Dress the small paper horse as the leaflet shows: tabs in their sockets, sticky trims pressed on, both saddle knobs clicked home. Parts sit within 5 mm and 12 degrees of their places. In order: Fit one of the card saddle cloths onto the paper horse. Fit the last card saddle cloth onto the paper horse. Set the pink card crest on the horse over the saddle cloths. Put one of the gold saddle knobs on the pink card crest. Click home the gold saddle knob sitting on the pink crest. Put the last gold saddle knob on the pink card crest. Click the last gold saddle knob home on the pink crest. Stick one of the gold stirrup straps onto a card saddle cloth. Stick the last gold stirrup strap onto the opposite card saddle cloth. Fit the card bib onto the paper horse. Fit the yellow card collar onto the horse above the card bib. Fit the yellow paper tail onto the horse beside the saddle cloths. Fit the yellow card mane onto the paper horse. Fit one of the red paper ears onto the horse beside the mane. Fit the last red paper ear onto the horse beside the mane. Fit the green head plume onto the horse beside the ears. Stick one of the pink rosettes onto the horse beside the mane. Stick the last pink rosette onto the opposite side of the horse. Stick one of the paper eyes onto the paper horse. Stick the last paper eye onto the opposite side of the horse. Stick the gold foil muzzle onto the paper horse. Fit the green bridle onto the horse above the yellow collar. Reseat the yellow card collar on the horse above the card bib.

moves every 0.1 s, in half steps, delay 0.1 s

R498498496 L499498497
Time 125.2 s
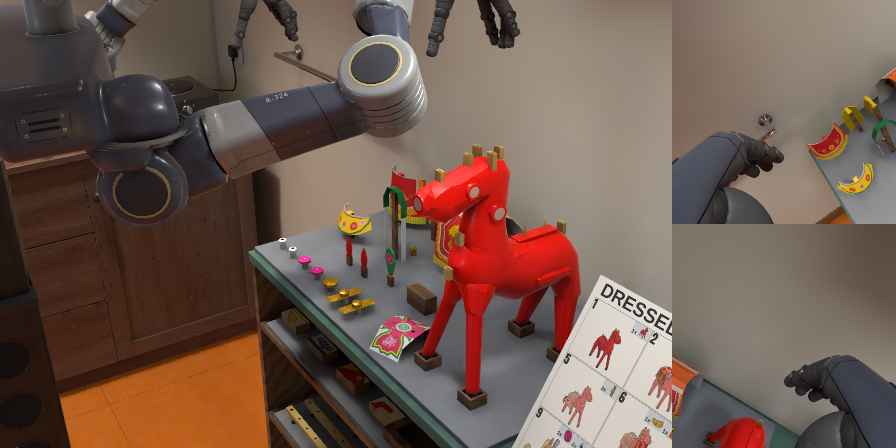C526 R549577551500600500589500545096t515488623i521606624m504606625r487607622l472604602e514570476 L465593643500600500411500454096t515512623i521394624m504394625r487393622l472396602e381591639

Lm500502500
Li498500500m500519499r500511501l500502501
R499500497 Li496500500m500544485r500542494l502524507
Li495500500m501556462r502564467l506554496
Lm502543456r503553448l507562468
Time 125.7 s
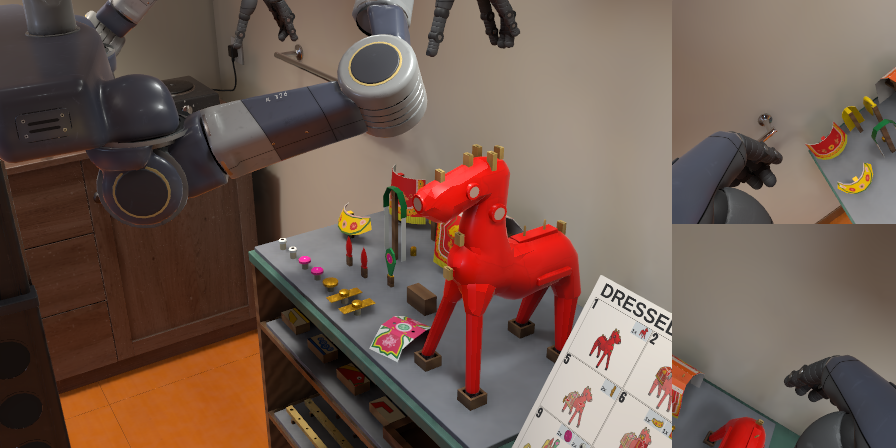C526 R549577551500600500589500545096t515488623i521606624m504606625r487607622l472604602e514570476 L465593643500600500411500455087t515512623i518395624m504426618r487421621l473409608e381591639

Li498500500m502519468r502525453l504539454
Lr501504475l502513465
Lm501501493l501500485
Rt500501500i500499500m500499500r500499500 Lt500499500i500501500m500500495r500500497l501500493
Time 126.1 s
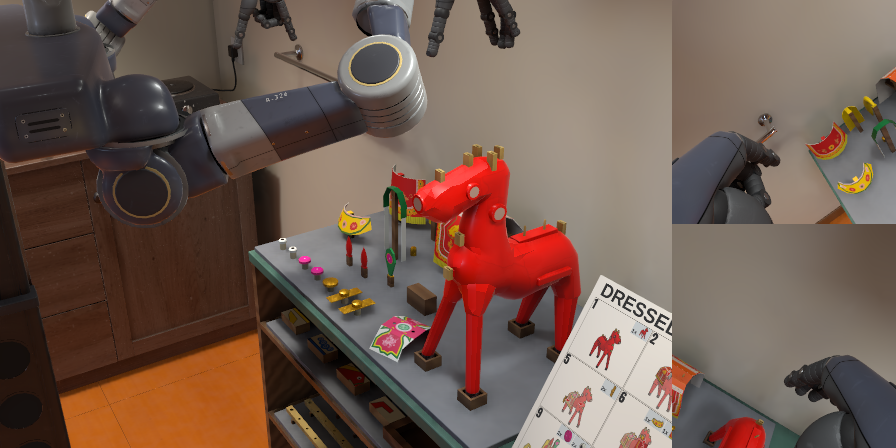C526 R549577551500600500589500545096t515488623i521606624m504606625r487607622l472604602e514570476 L465593643500600500411500454072t515512623i516395624m506456579r490460568l478461565e381591639

R500502488504500500500t500509501i500491501m500491500r500491500l500493504 L501502494501498498500t500491501i500509501
R501506475510500503500t500511501i500487501m500488500r500488500l500491505 L507504492500492496500t500493502i500507502m500500498
R506514455515498506500t500515501i500486501m500488500r500488500l501491504 L516510488500486493500t500476503i500523503m500500497r500500498l500500498
R509520436522496510500t500513500i500488500m500488500r500488500l501490504 L526514483499480490500t500494501i500506501m500500499r500499500l500499500
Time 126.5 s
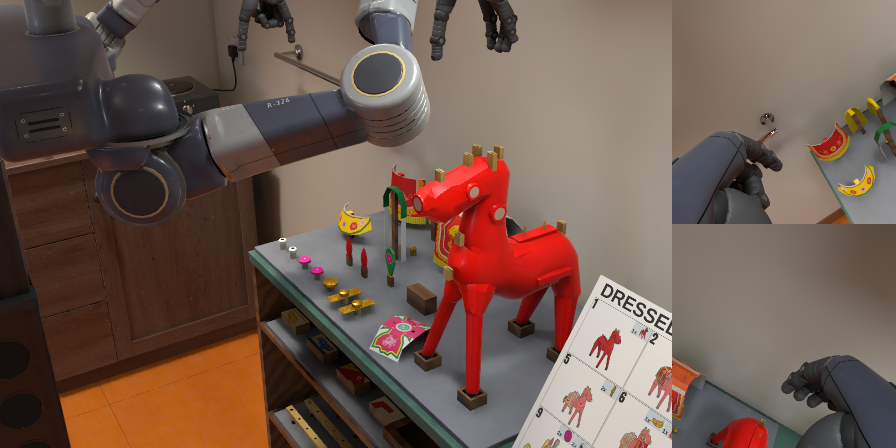C526 R550578548498600504589500545084t515497624i521595625m504597625r488597622l472597606e515572473 L466594643502600500413502451061t515505625i516402626m506456574r490460566l479461559e381591639

R510526420530496513500t500513500i500488500m500488500r500488500l500492503 L534520478497474489500t500482501i500518501m500500498r500499498l500499499
R510530411534496513500t500513500i500489500m500488500r500488500l500487502e498582408 L539524477498470487500t500508498i500491498m500500502r500500501l500500501
R512532408534496513500t500513500i500488500m500488500r500488500l500487501e486588409 L541524478499468486500t500496500i500505500m500501500r500500499l500500499
R510532407535496516500t500511500i500488500m500488500r500488500l500490499e476592421 L539526476497466485500t500510498i500489498m500500502r500500501l500501501
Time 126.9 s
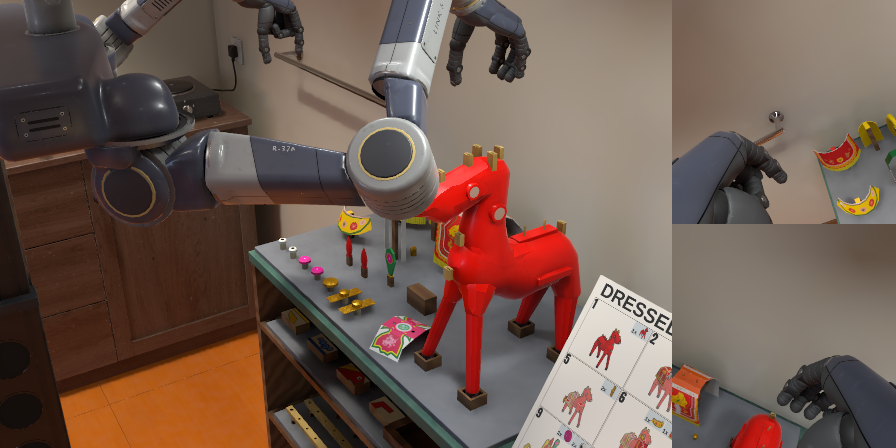C526 R552584532489596526588497548053t515513624i521580626m504582625r488582622l473584610e516587454 L475599639511599499425508434045t515494626i515413627m506456573r490460565l478461559e385593640

R509534408535496516500t500509500i500494500m500489500r500489500l500491499e469594434 L538526478497466485500
R511534409533496515500t500502500i500495500m500495500r500495500l500497500 L540526479497466485500
R511534409533496515500t500502500m500496500r500497500l500496500 L540528479497466485500
R510534411535496516500t500502499i500497499m500499499 L540528479499466486500e550496501
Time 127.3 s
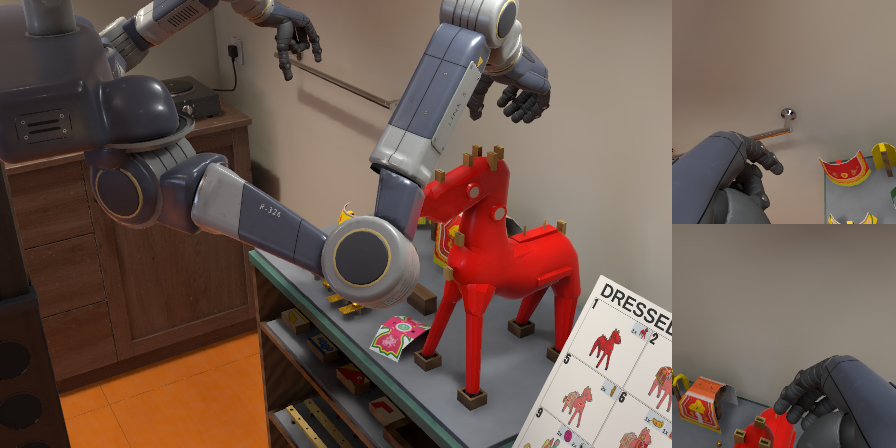C526 R554591513478584550587494549034t515522624i521571626m504571625r488571622l472574609e509608439 L484605634522597502446514417055t515501624i515406625m506456574r490460566l478461560e392594640

R510536411536496514500t501511498i500493499m500496499 L541528478499468486500
R510536411534496513500t500503500i500498500m500499500 L539526476497468485500
R509534417531496514500t501508499i500495500m500498500 L538526478497466485500
R508530426528496512500t499496501i500504500m500501500 L540526479497466485500
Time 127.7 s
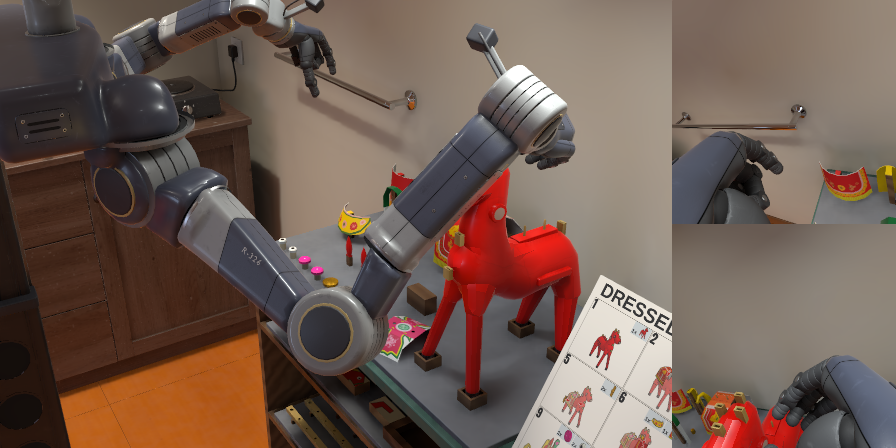C526 R556598494469565569586489549024t516528624i521566625m504568625r488570622l472572609e500624433 L494611630532595507470517406055t515501624i515405625m506456575r490460566l478461560e404594640

R505522443522496510500i500503500m500501500 L540526479497468485500e570506483
R503514463515498506500 L540528479497466485500e569508480
R499508481508500502500 L540528479497466485500e573512473
R497502494t500499500 L540528479496468486500e570512471
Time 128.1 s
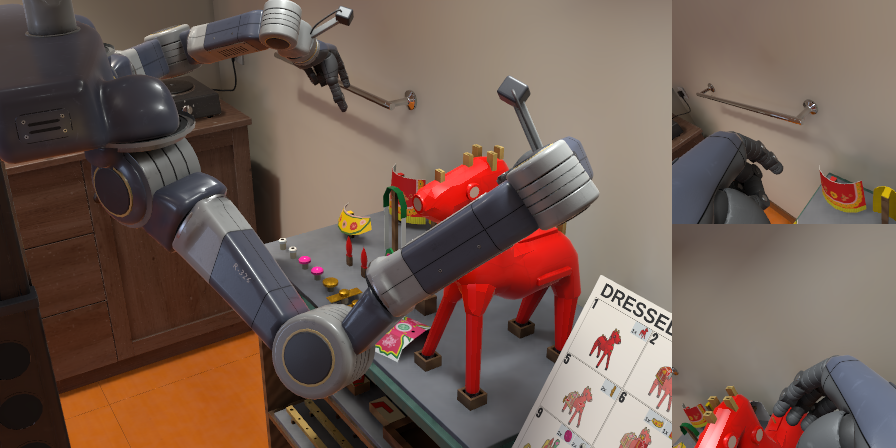C526 R558602483464551578586487549029t515525624i521569625m504569625r488570622l472572609e496630432 L504617625540591514497517402055t515501624i515405625m506456575r490460566l478461560e420596636

L538526478498468487500e567518468
L538526478499466486500e569520461
L540526479497466485500
L540528479497466485500
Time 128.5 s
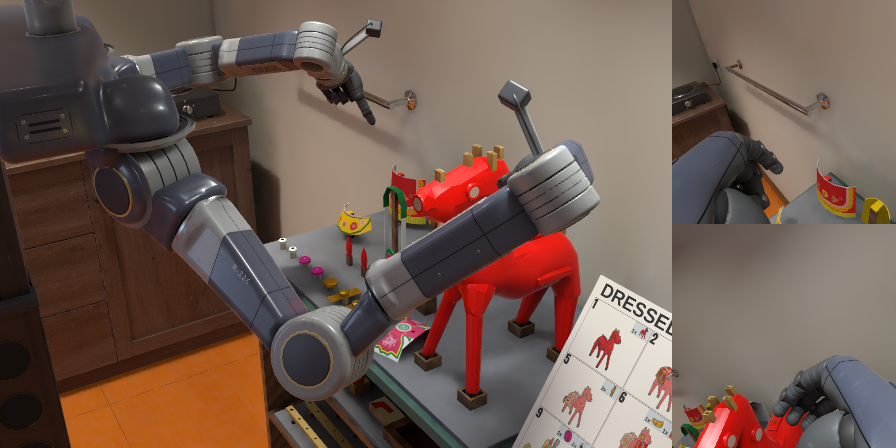C526 R558602483464551578586487549029t515525624i521569625m504569625r488570622l472572609e495631432 L513623621545586524523514404055t515501624i515405625m506456575r490460566l478461560e435599629

L541528478497468485500e560502452
L541528478497468485500e556490452
L540526479497468485500e554494448
L540526479497468485500e553506441
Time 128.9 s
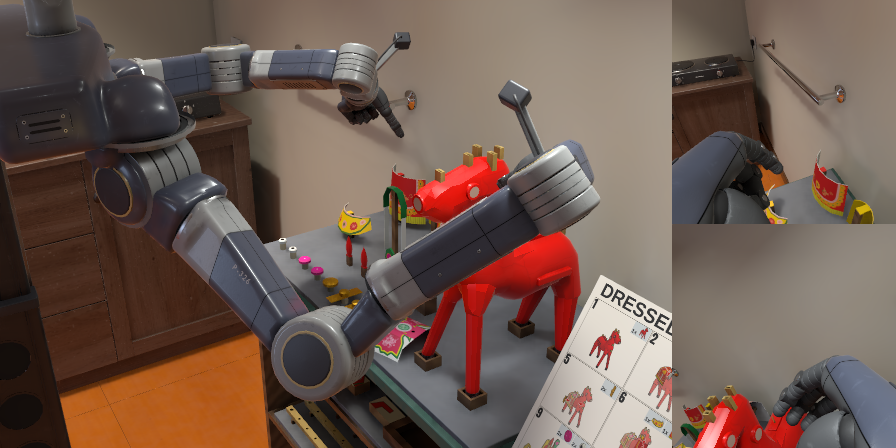C526 R558602483464551578586487549029t515525624i521569625m504569625r488570622l472572609e495631432 L523629616547582534548508413055t515501624i515405625m506456575r490460566l478461560e448601619

L537524480498470487500e547510439
L531522483497474489500e539508444
L521516487499480490500
L514510492500486493500
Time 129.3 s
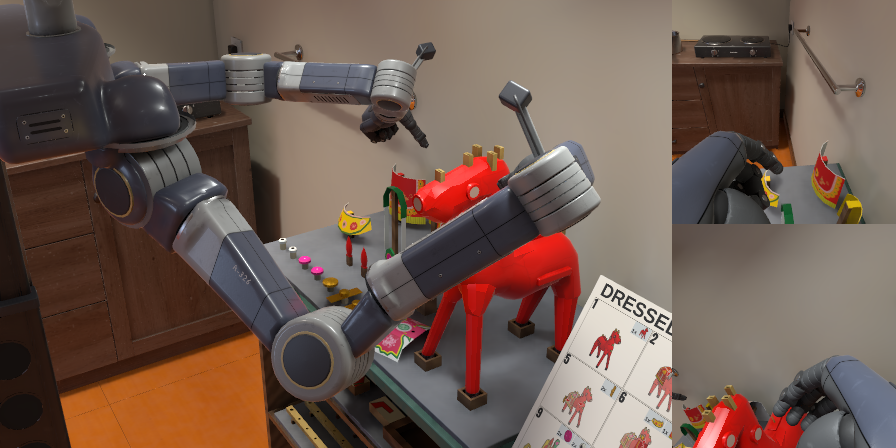C526 R558602483464551578586487549029t515525624i521569625m504569625r488570622l472572609e495631432 L531634613546578542565503424055t515501624i515405625m506456575r490460566l478461560e458602606

L506504497500492496500
hold
hold
hold
hold
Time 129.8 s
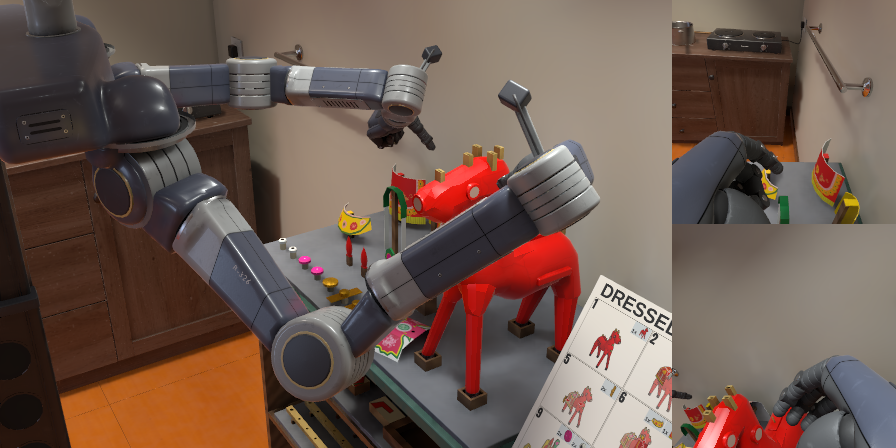C526 R558602483464551578586487549029t515525624i521569625m504569625r488570622l472572609e495631432 L533636611545577545570500429055t515501624i515405625m506456575r490460566l478461560e461603601

hold
R495496501 L495498501
hold
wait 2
B501501498
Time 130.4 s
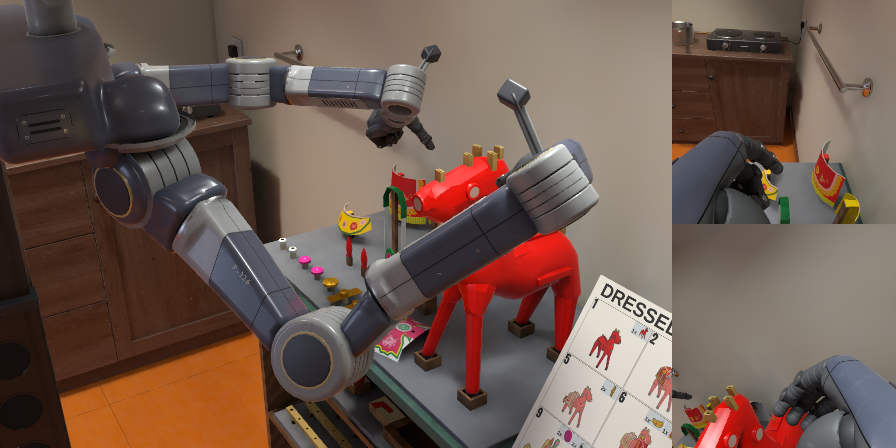C526 R557602483464551578586487549029t515525624i521569625m504569625r488570622l472572609e495631432 L533635612546577545570500429055t515501624i515405625m506456575r490460566l478461560e460603602

B505508488
B511518471
B518529454
B523535444
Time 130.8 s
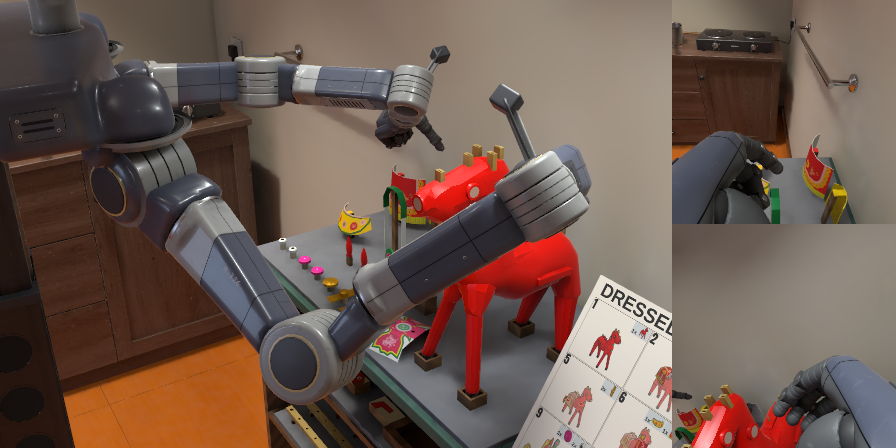C526 R556602478468551580589487543029t515525624i521569625m504569625r488570622l472572609e492631433 L539635609548576543566501425055t515501624i515405625m506456575r490460566l478461560e464603604

B525537442
B523533448
B517525459
B509514477
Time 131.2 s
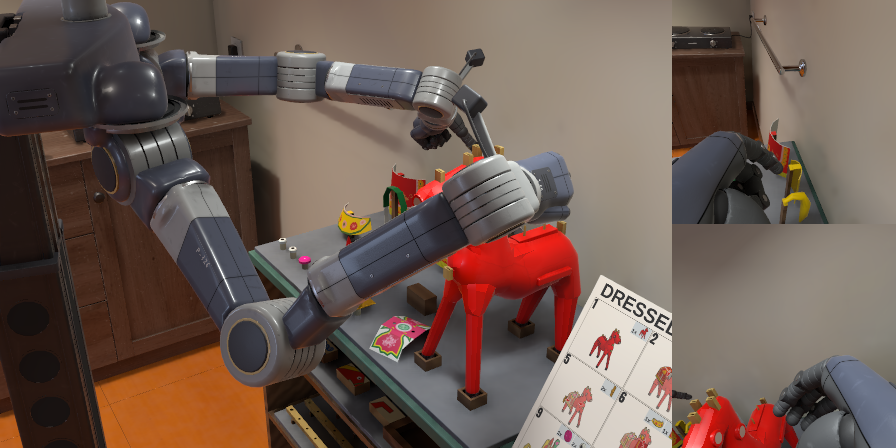C526 R552602474482551584595487528029t515525624i521569625m504569625r488570622l472572609e481631437 L557636605554577534553500415055t515501624i515405625m506456575r490460566l478461560e482603610

hold
hold
hold
hold
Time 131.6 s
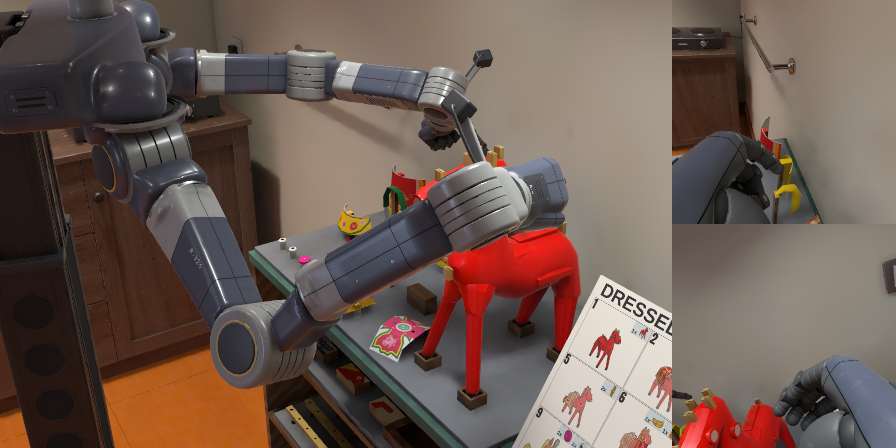C526 R551602471484551585596487526029t515525624i521569625m504569625r488570622l472572609e478631438 L559635602555577533550500414055t515501624i515405625m506456575r490460566l478461560e487603611

hold
hold
hold
hold
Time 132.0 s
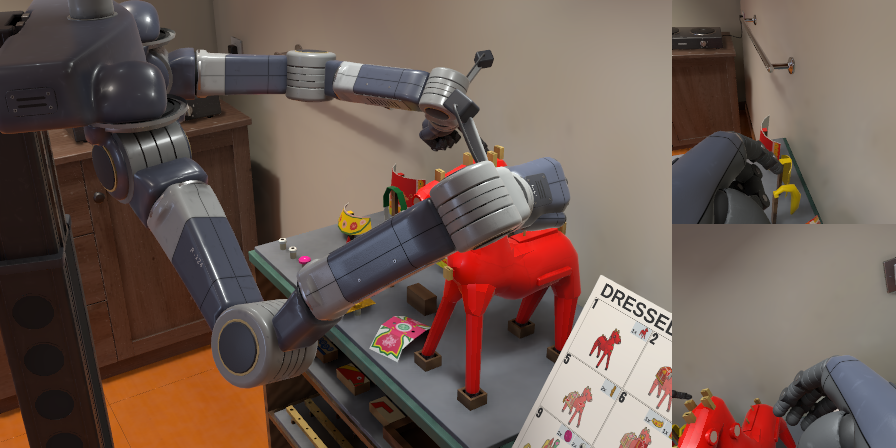C526 R551602472484551584596487526029t515525624i521569625m504569625r488570622l472572609e478631438 L559636602555577533551500414055t515501624i515405625m506456575r490460566l478461560e487603610

hold
hold
R497502503 L497504503
R497514503e502514501 L497514503e501514496
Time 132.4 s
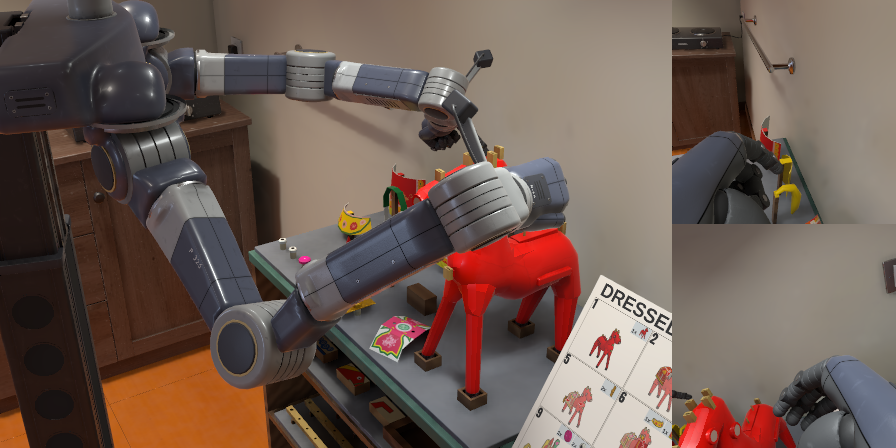C526 R551602471484551585596487526029t515525624i521569625m504569625r488570622l472572609e478631438 L559636602555577533550500414055t515501624i515405625m506456575r490460566l478461560e487603611

R497528503e504530501 L498528501e501530496
R498540501e502540501 L498542501e501542496
R498550501e499544502 L498550501e501548496
R498546501e499544502 L498546501e501546496
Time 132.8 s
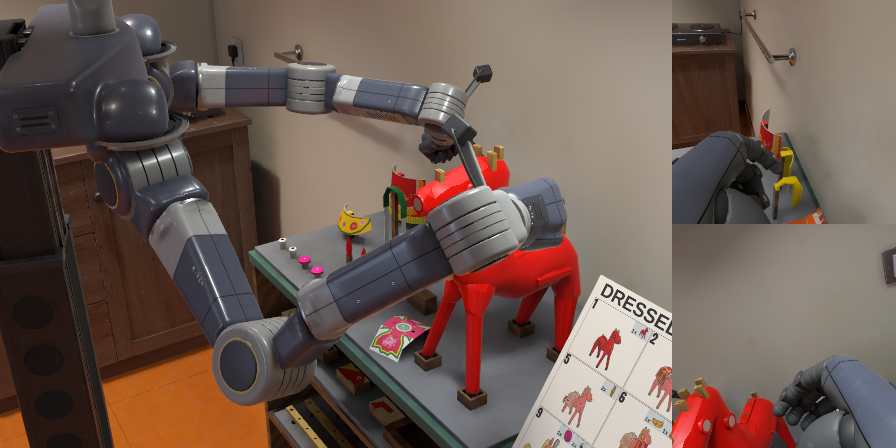C526 R551610471484551585596487526029t515525624i521569625m504569625r488570622l472572609e478637438 L559643602555577533550500414055t515501624i515405625m506456575r490460566l478461560e487609610

R498540501e504540501 L498542501e501542496
R498538501e504540501 L496540501e501540498
R497540503e502542501 L495540503e501542498
R497540503e502542501 L497540503e501544496
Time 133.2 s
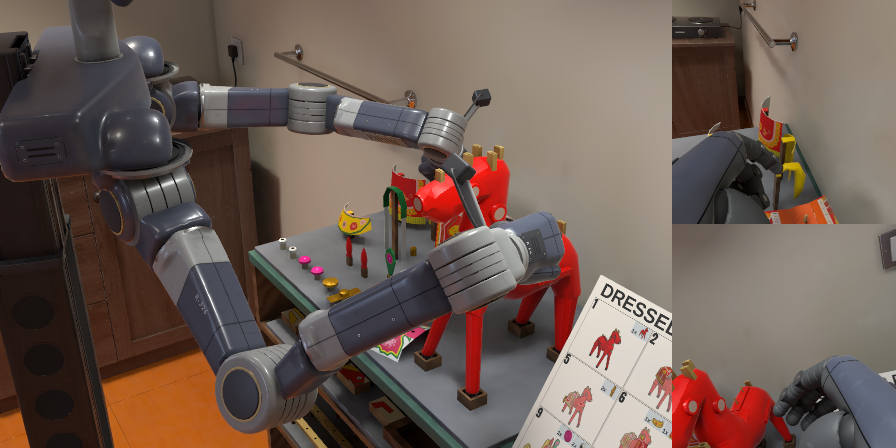C526 R551620471484551585596487526029t515525624i521569625m504569625r488570622l472572609e478647438 L559653602555577533550500414055t515501624i515405625m506456575r490460566l478461560e486618610

R498538501e502540501 L498540501e501542496
R498528501e504534499 L498530501e501536496
R496514501e505518497 L498514501
hold
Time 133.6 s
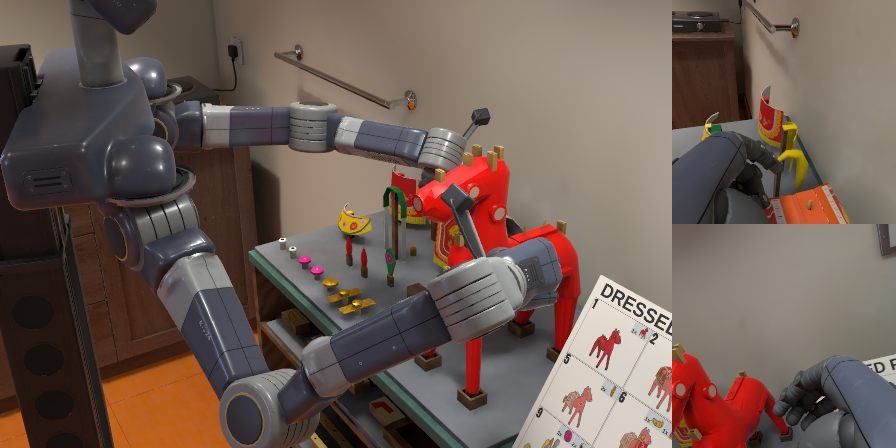C526 R551627471484551585596487526029t515525624i521569625m504569625r488570622l472572609e478656438 L559661602555577533550500414055t515501624i515405625m506456575r490460566l478461560e486627611

hold
hold
hold
L506502502
